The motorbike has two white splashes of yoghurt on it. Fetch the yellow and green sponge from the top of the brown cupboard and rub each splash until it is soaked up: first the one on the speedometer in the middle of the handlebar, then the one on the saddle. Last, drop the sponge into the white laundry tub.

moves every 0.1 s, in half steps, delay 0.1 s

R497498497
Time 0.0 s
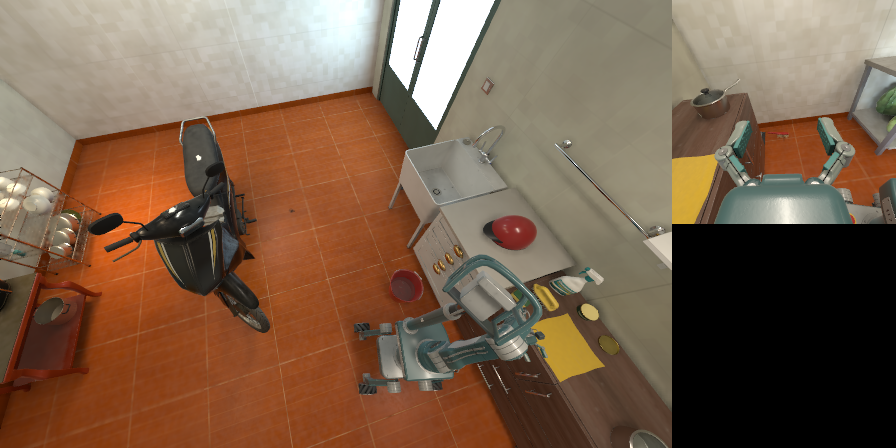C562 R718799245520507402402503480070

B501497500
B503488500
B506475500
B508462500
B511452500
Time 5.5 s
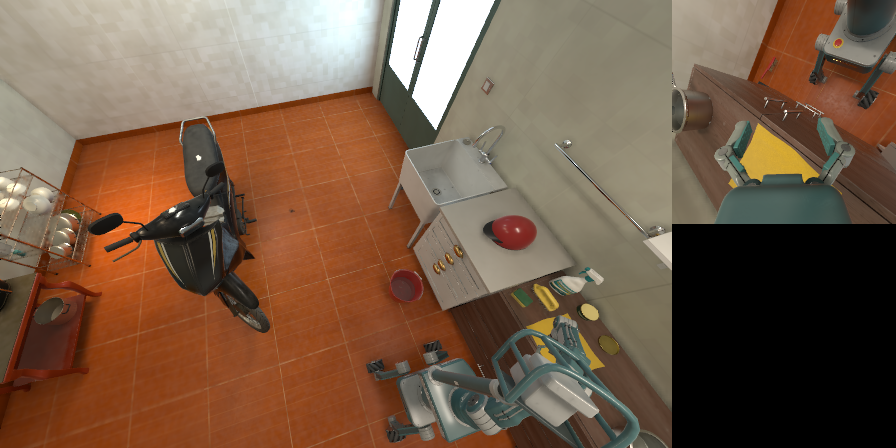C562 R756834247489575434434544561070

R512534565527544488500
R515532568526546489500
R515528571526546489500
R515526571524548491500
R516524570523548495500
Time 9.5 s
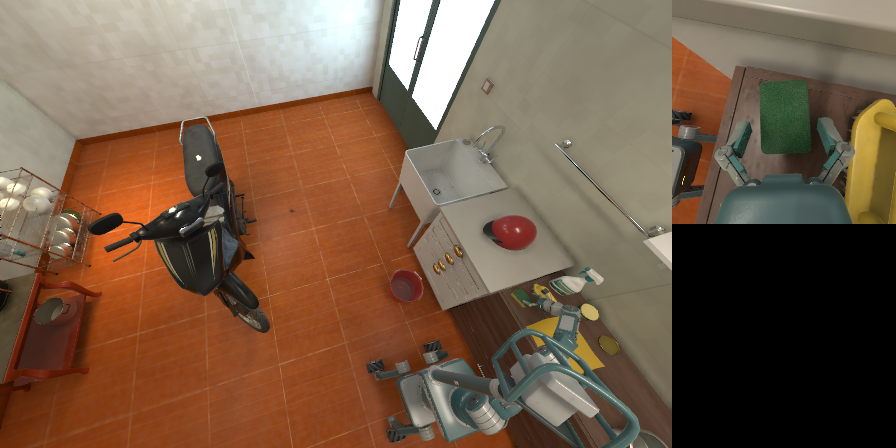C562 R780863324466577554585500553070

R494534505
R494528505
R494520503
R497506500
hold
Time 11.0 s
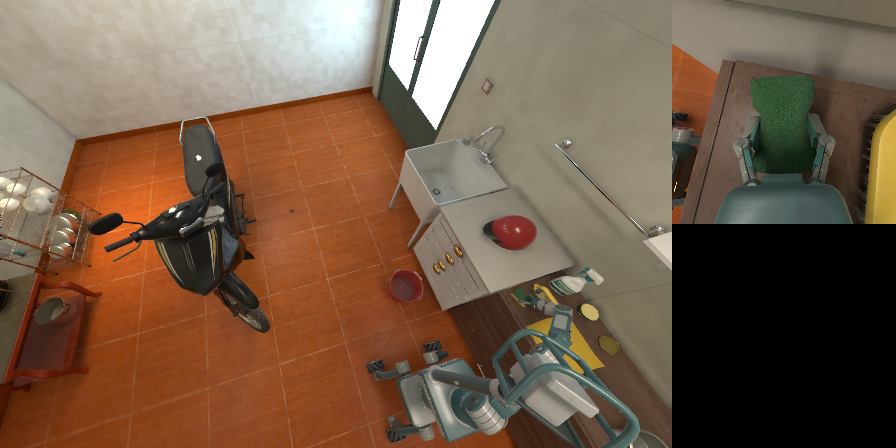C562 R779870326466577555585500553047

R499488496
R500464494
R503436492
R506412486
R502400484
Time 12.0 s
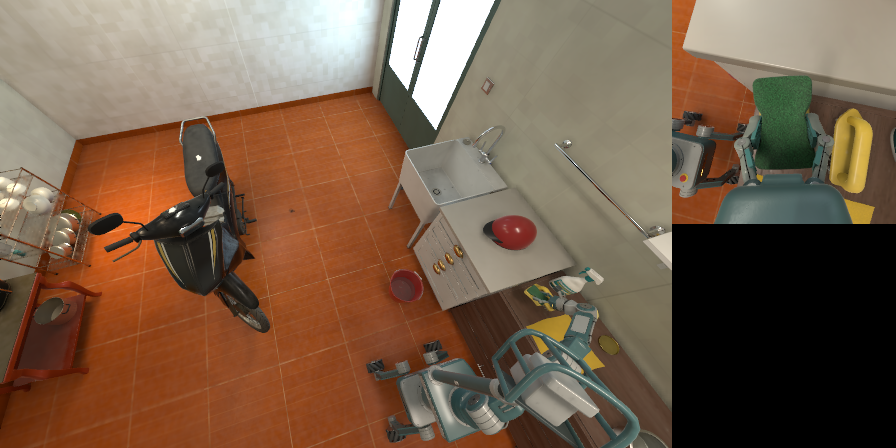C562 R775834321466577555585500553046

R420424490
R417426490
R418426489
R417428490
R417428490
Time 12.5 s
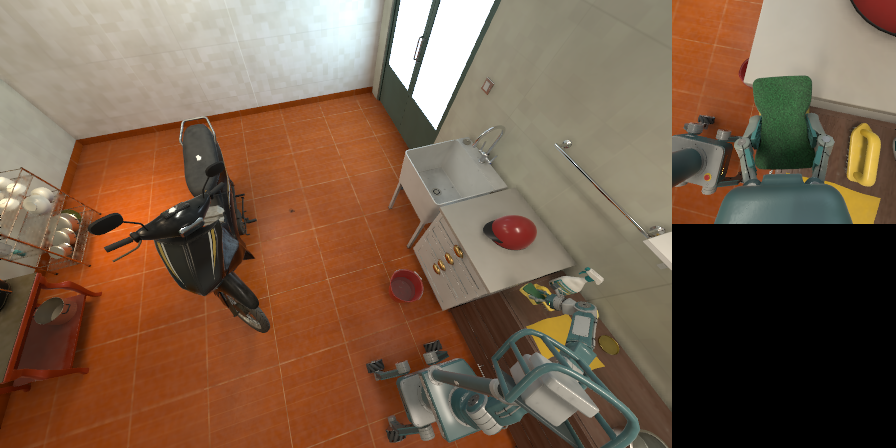C562 R753814319466577555585500553046

R415428492
R417430490
R415430489
R414432490
R413434492
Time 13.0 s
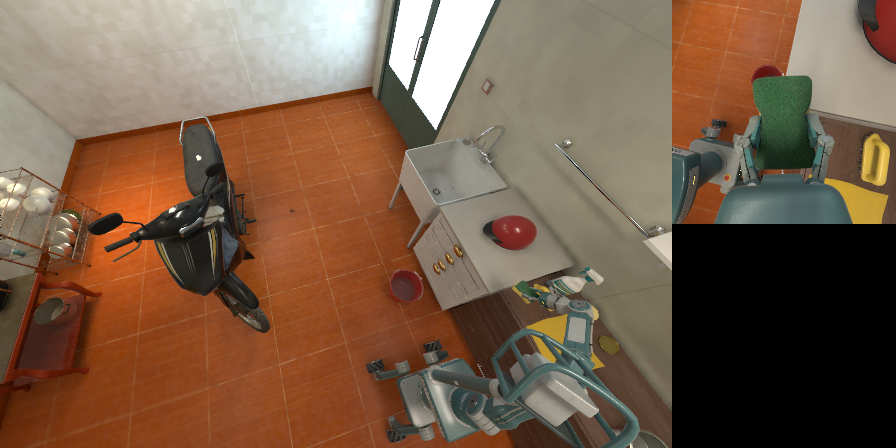C562 R730796317466577555585500553046

R411436490
R410438489501498501500
R408440490
R408442490501498501500
R407444489
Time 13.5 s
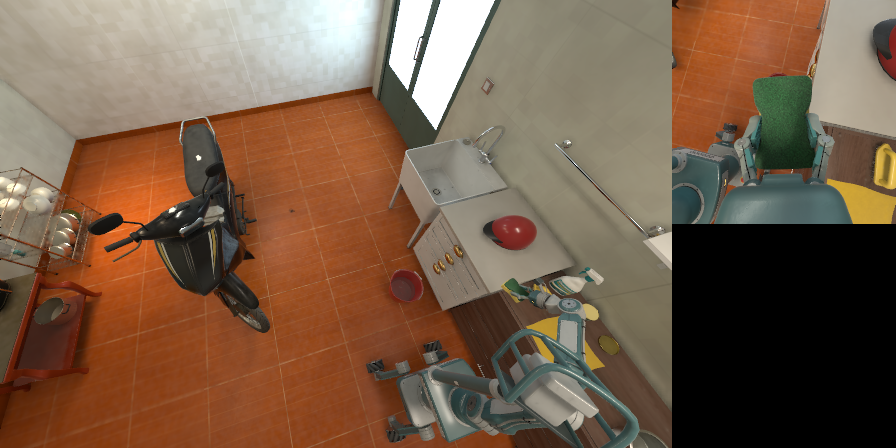C562 R706780314465576555584500554046

R404444489503498503500
R406448490
R404448489501498501500
R404448489503498500500
R406448490504498502500
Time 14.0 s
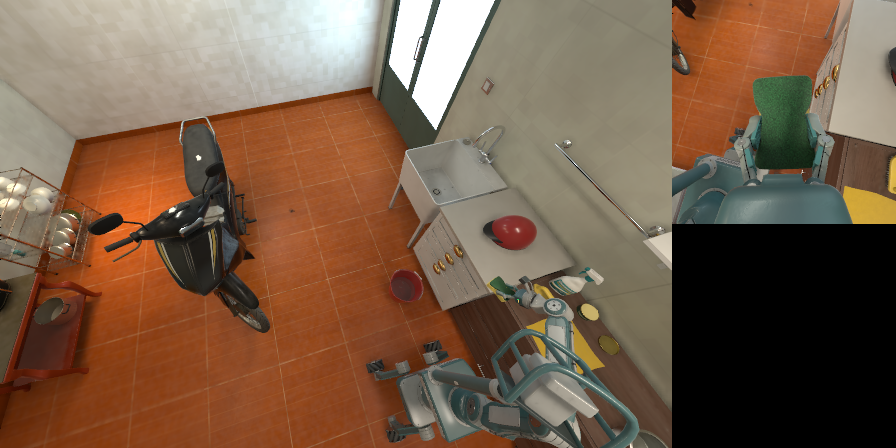C562 R680766312464575555584500555046

R414452490503498503500
R427458492
R444468493501498501500
R459476494
R476484495
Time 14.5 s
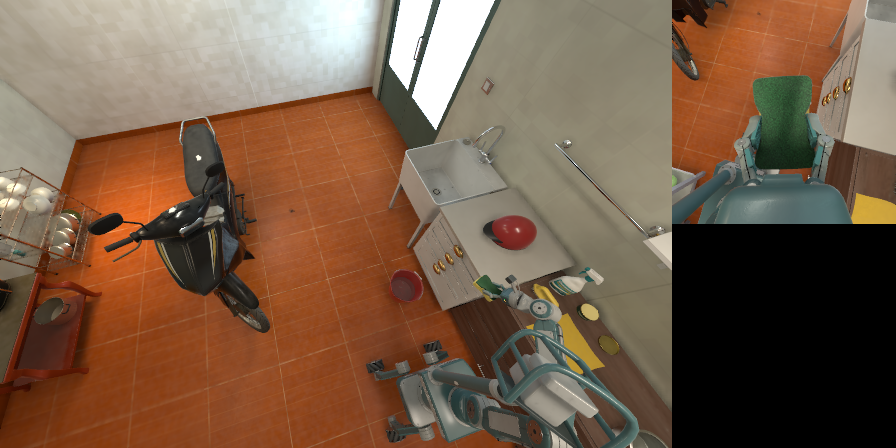C562 R660756310462573556583500556046

hold
hold
hold
hold
hold
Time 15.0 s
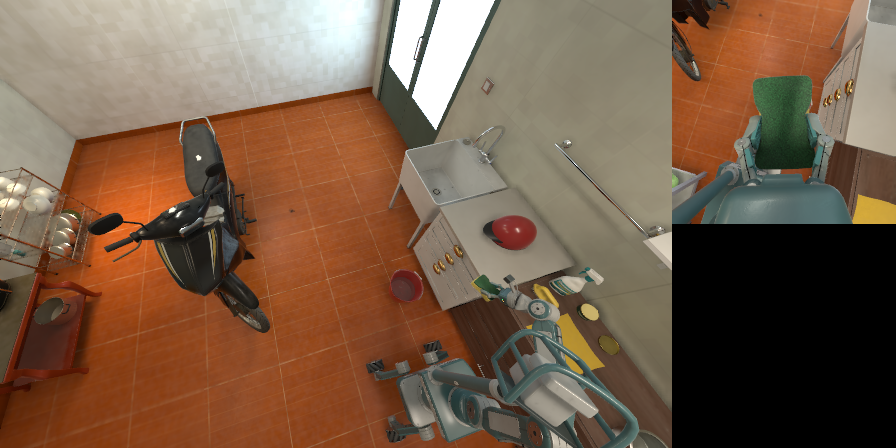C562 R658755310462573556583500556046

R501498499
hold
R500498497
hold
hold
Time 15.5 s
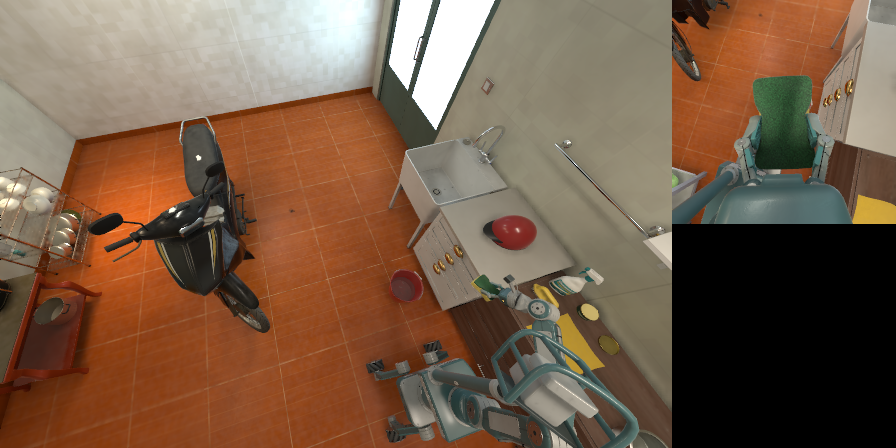C562 R658755310462573556583500556046

B499500501
B491501508
B477502521
B462503534
B450503544
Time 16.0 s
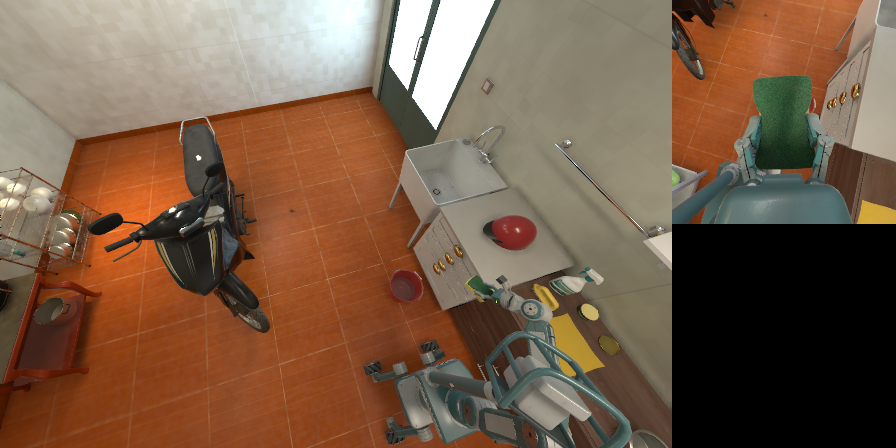C562 R647755309459573554580500560046

B445503550
B446503550
B452503544
B463502534
B479501521
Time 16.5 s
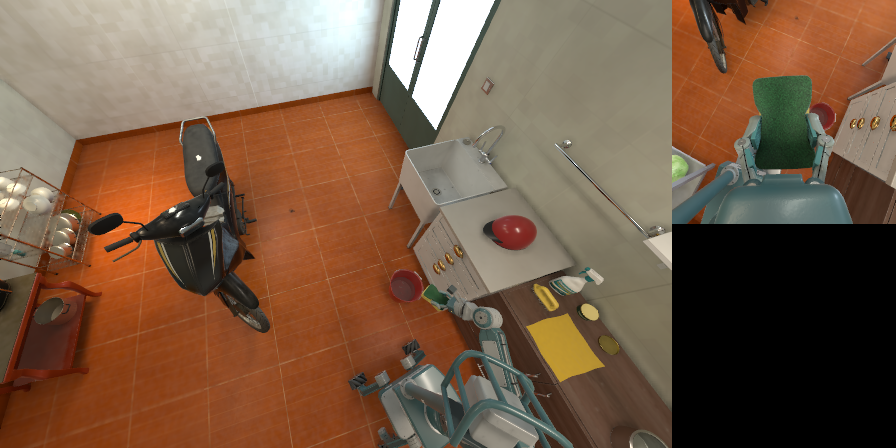C562 R599755298451573547569500573046

B494501509
B502504507
R503498500 B504509513
B504516523
B504522531
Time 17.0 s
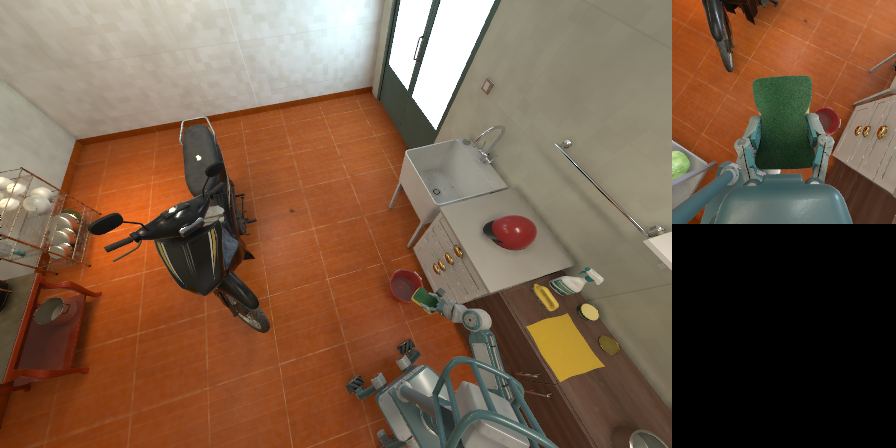C562 R590755297448573544565500576046

B504528539
B504532547
B505536555
B506539561
B507543566
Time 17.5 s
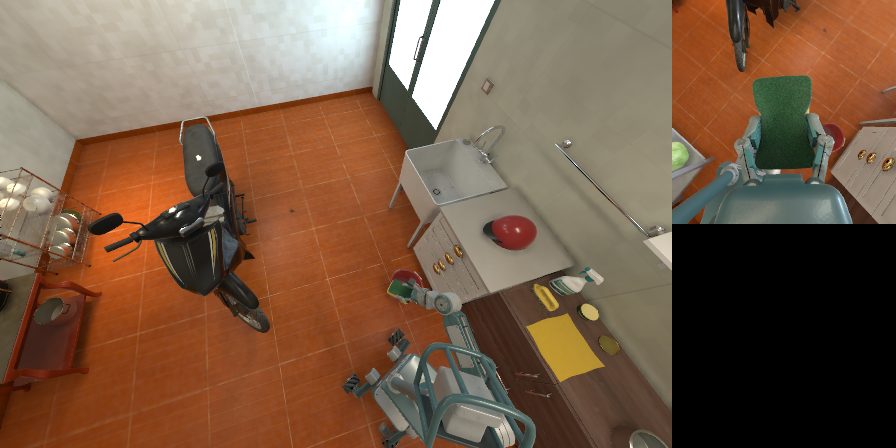C562 R563755305441573534550500586046

B507546570
B507549575
B506552579
B506553581
B507554582
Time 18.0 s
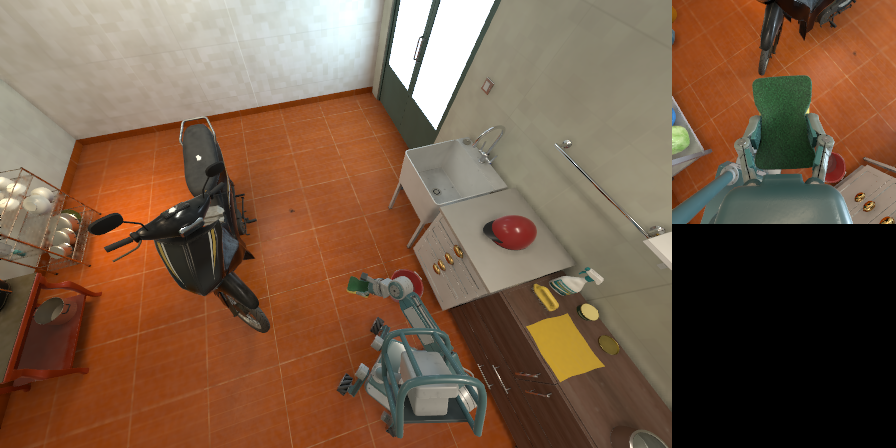C562 R519755309434573517525500597046

B508554582
B507553580
B507551579
B506550577
B507548573
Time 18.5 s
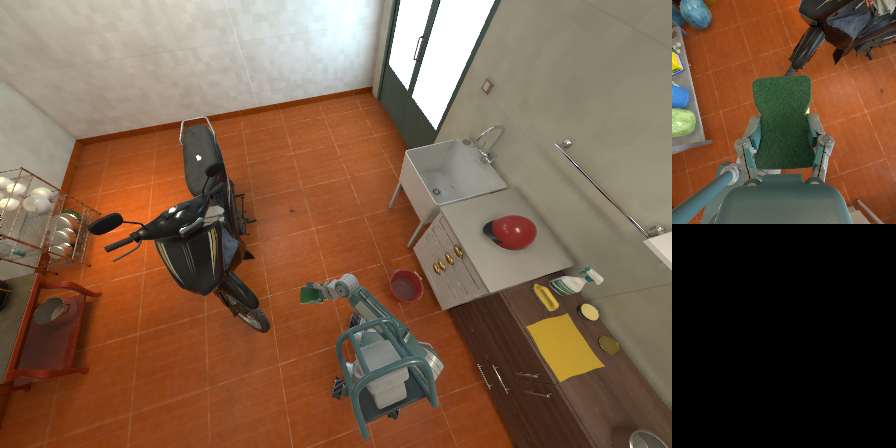C562 R470755298432573496494500600046

B506545569
B506542564
B506538558
B506533551
B505528544
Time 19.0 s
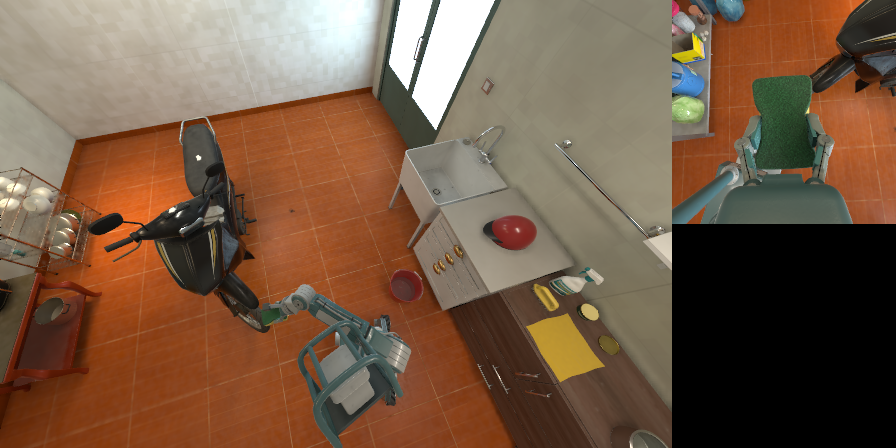C562 R435755279435573479470500595046

B504524537
B503519528
B503513520
B502507511
hold
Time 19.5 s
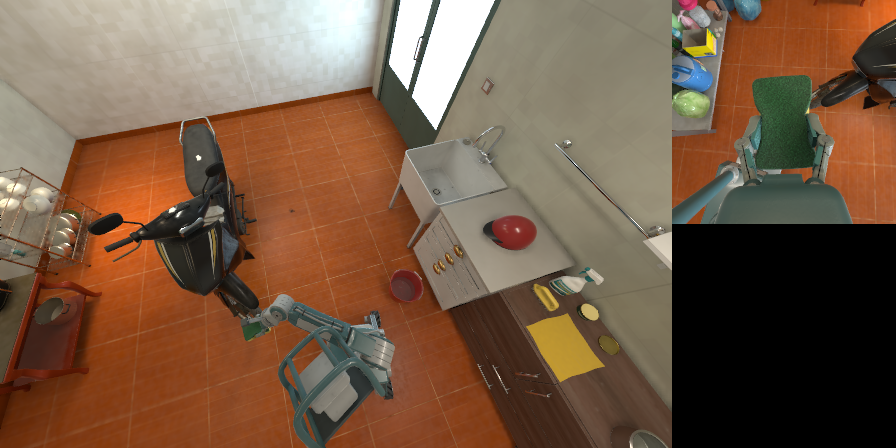C562 R421755267438573472459500591046

B503501501
B509503501
B515505502
B520508503
B524510504
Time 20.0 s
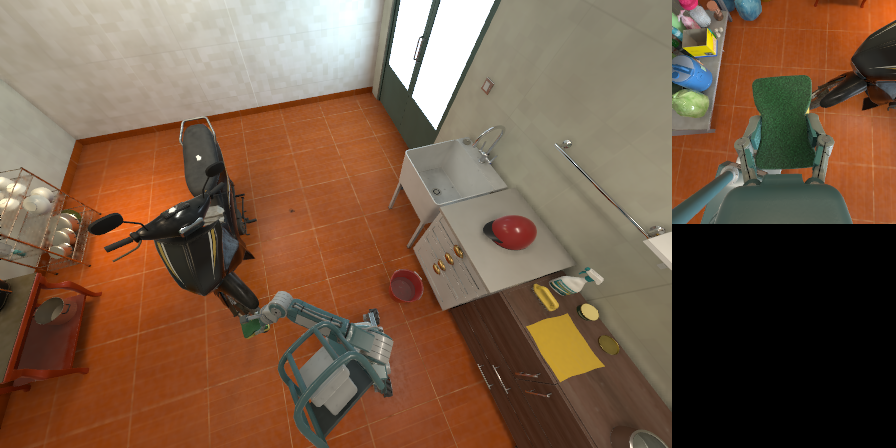C562 R420755271438573472459500591046

B529512504
B534513505
B538514506
B543515506
B546516507
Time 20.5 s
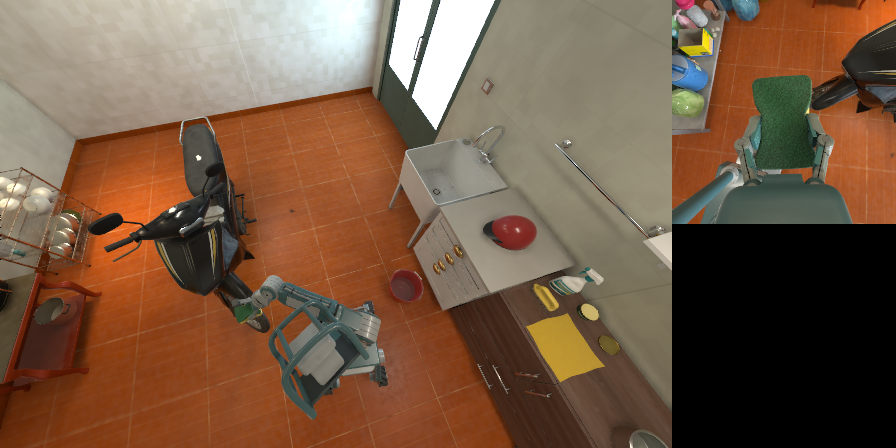C562 R410755285439573470457500590046

B550518508
B554520508
B557522508
B560523509
B561524510
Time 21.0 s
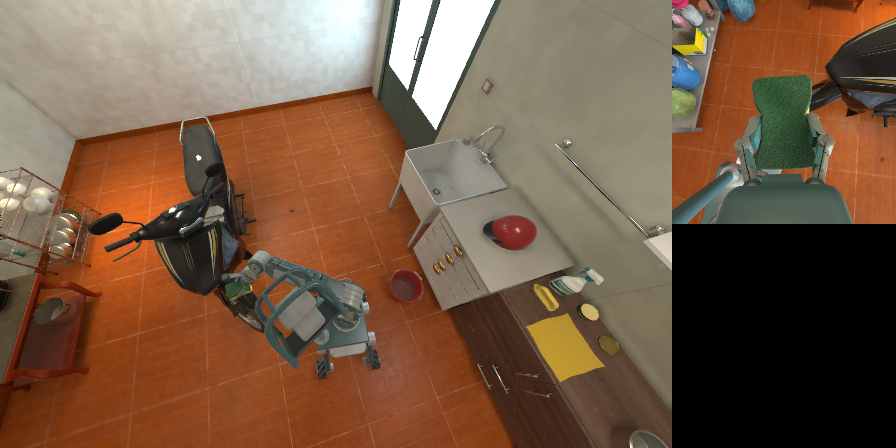C562 R395755309440573469454500589046

B564524510
B566525510
B567525510
B568525510
B568526510
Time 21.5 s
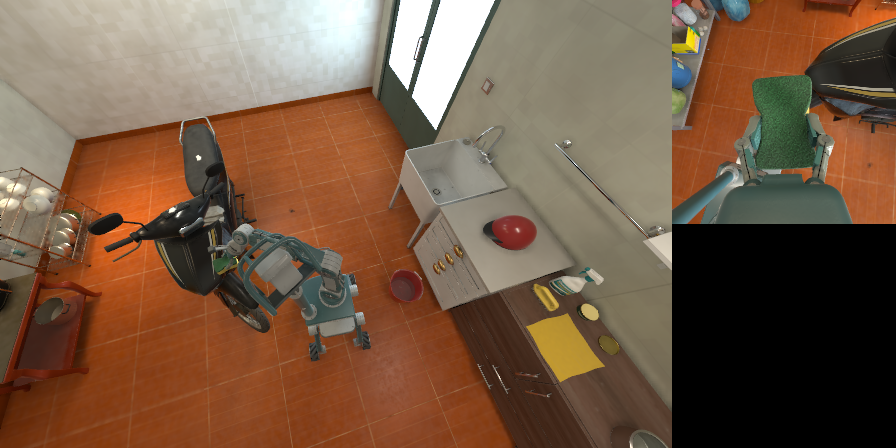C562 R374755337441573466451500587046

B569526511
B569526511
B569526510
B567525510
B566525510
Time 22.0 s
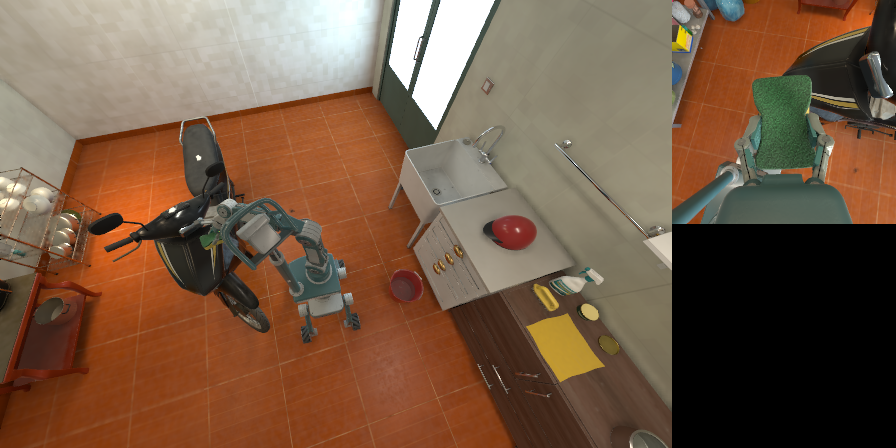C562 R352755366442573464447500585046

B565525510
B563524510
B560522509
B557521508
B554520508
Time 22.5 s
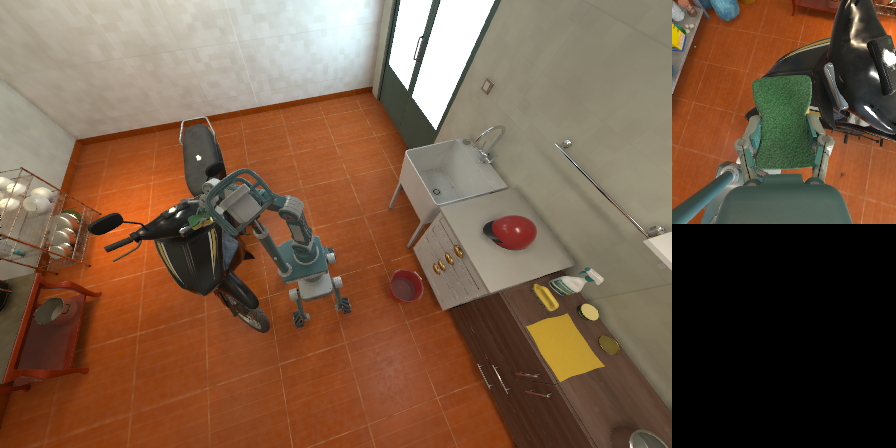C562 R330755392444573462444500583046

B552520508
B548518507
B544516507
B539514506
B535513505
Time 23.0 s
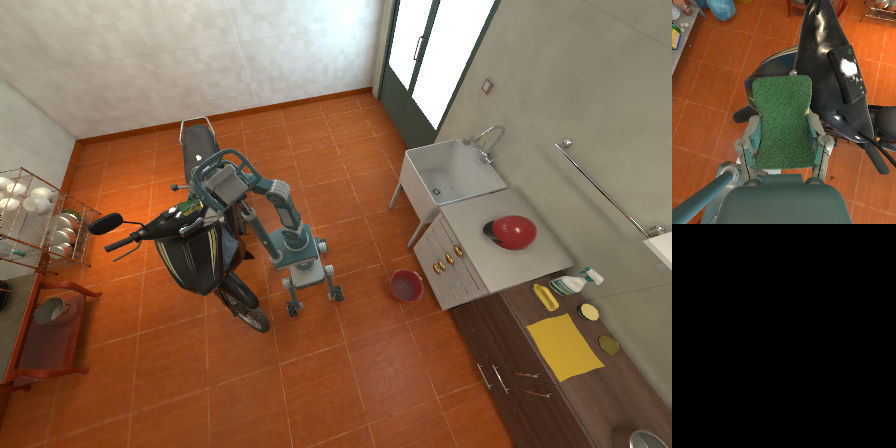C562 R313755411445573460442500581046

B530512505
B525510504
B521508503
B516506502
B511504502
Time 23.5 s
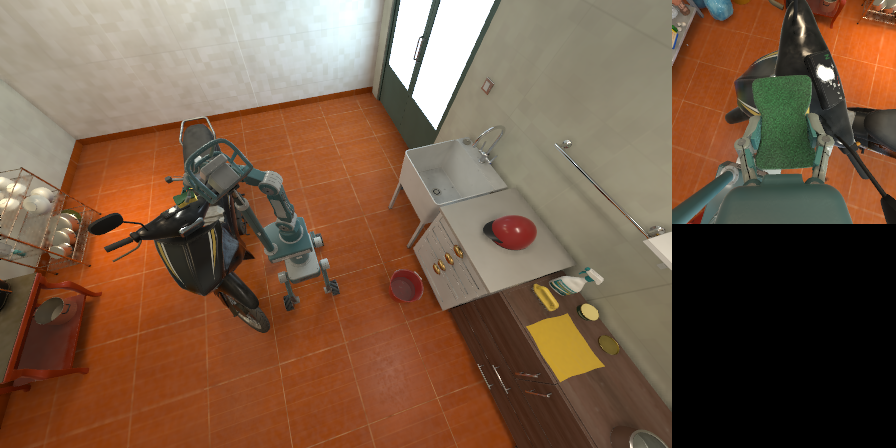C562 R304755421445573459441500581046

B505502501
hold
hold
hold
hold
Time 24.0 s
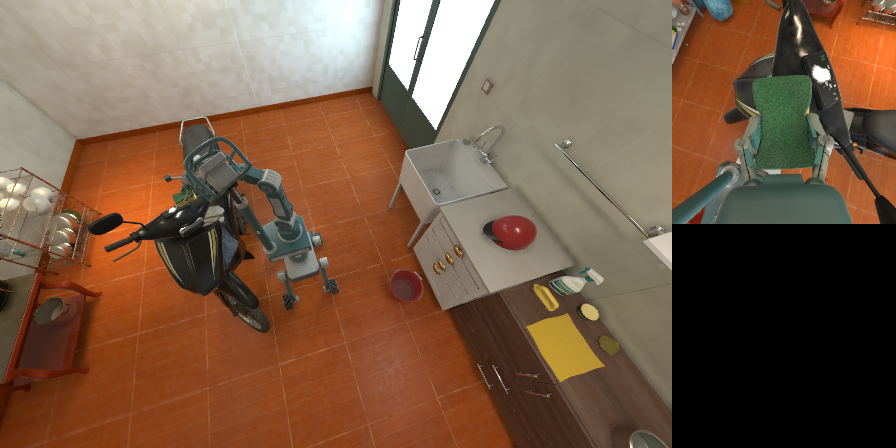C562 R302755423445573459441500580046

hold
R486502505494506497500
R468510513490510493500
R451516518488514490500
R443518521483520488500
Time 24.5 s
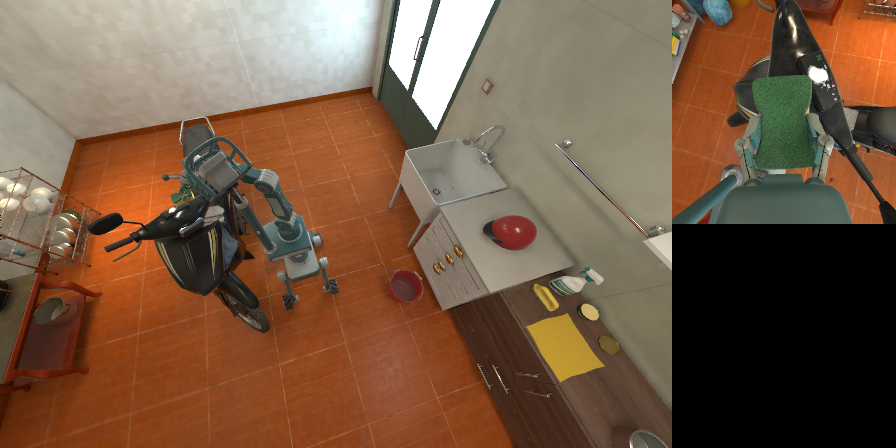C562 R297757425446573459445506583046

R434522523481522488500
R431522526481522488500
R428522526481524485500
R430524525481524485500
R431532520481522488500
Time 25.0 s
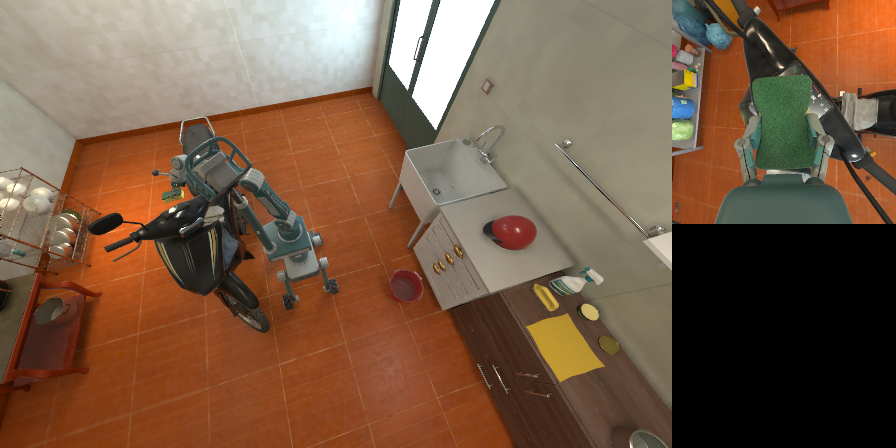C562 R278763431447573457465528590046

R436540511482520490500
R452552493487514493500
R474560478494508497500
R488554476
R496542479500500500500
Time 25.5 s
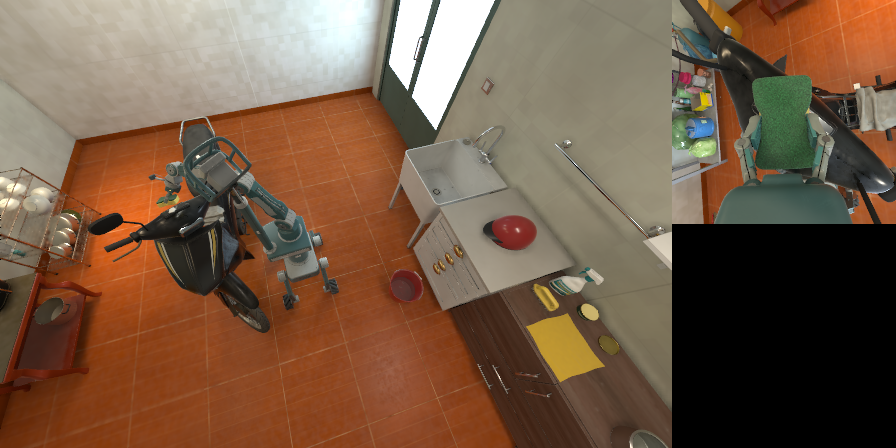C562 R264778430447572455480541589046

R499528484
R500516489
hold
R503500497
hold
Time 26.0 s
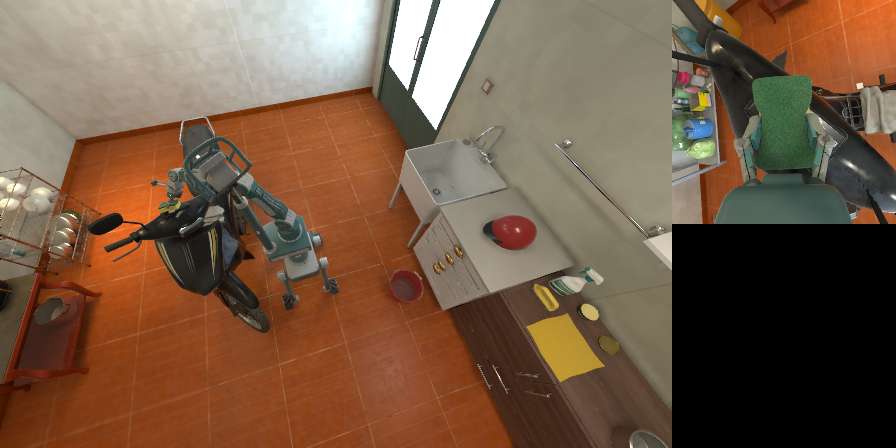C562 R263784428447572455480541589046

R503496500
hold
hold
hold
R504496499
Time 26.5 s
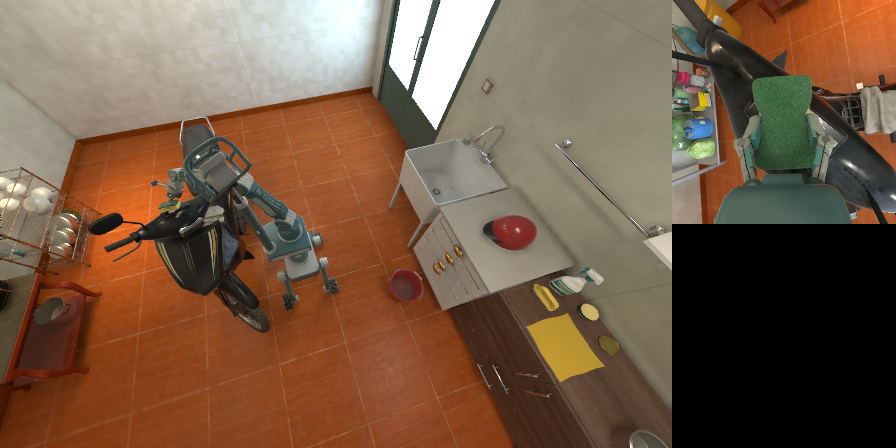C562 R263784428447572455480541589046

hold
hold
R501496499
hold
hold
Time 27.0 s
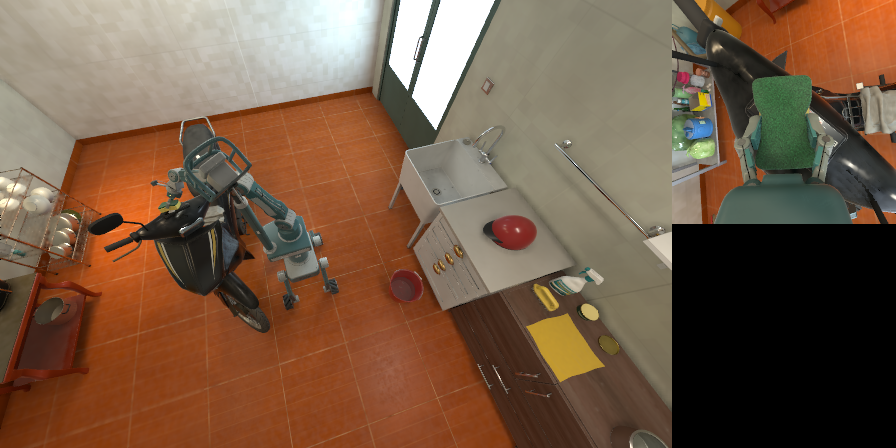C562 R263784427447572455480541589046

hold
R507502504
R514510509
R514512509
R508510500
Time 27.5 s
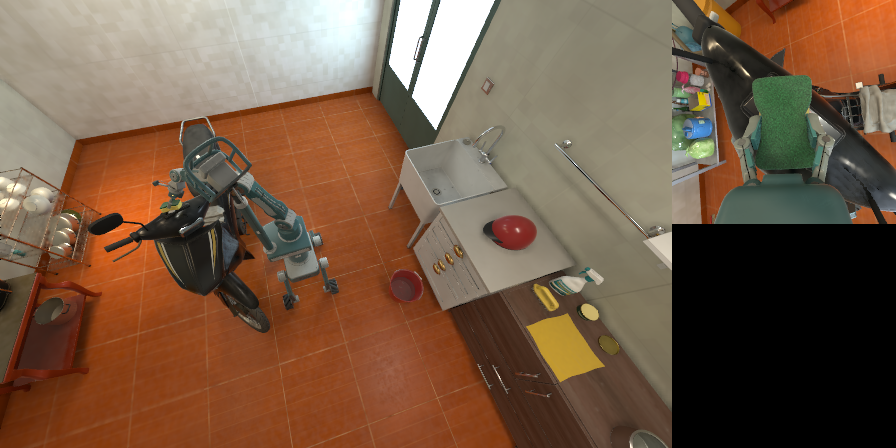C562 R265785429447572455480541589046

R500506489
R495504477
R492500474
R489496474499500501500
R491494481500500500500
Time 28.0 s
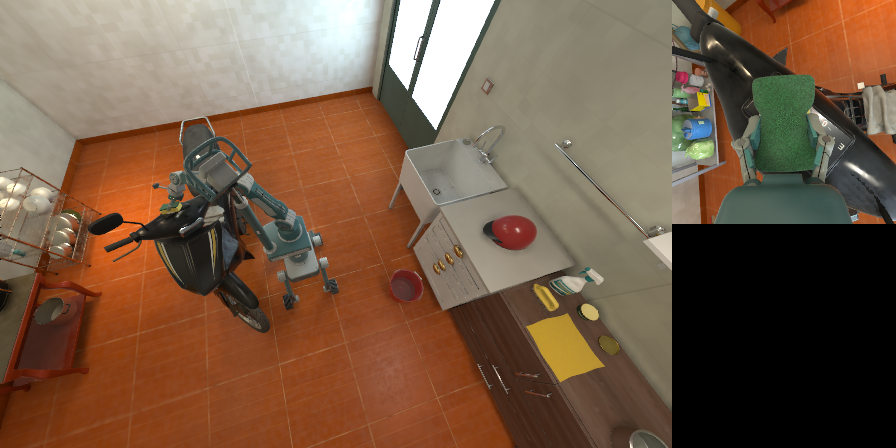C562 R264787425447572455480540589047

R496496490501500499500
R506502500503498497500
R514506512504498499500
R518508522
R520508525
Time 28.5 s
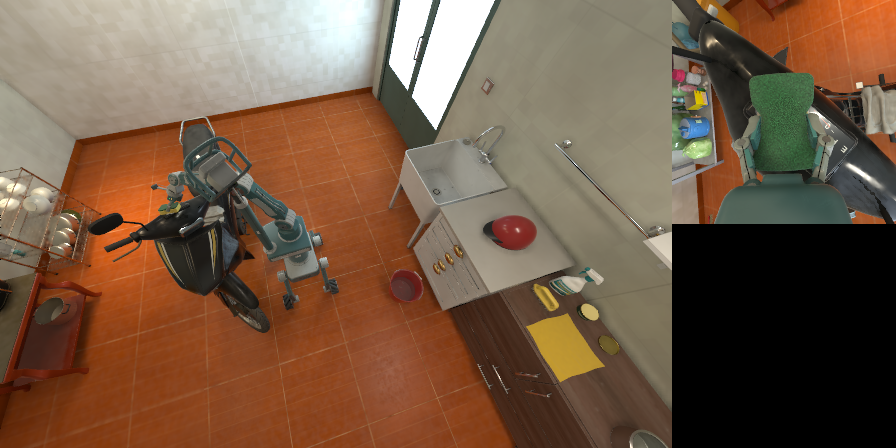C562 R264787425448574457480539590047

R516506520496502501500
R511504512491502503500
R502500496490504504500
R494496481491504505500
R487490474
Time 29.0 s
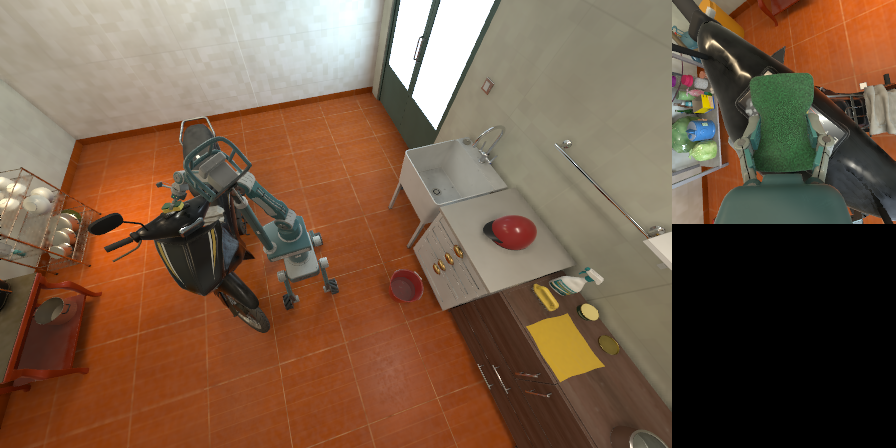C562 R265788428445570454481543588047

R483488470501498499500
R485492473509496495500
R494496481513496493500
R506500500513496493500
R515506516509496495500
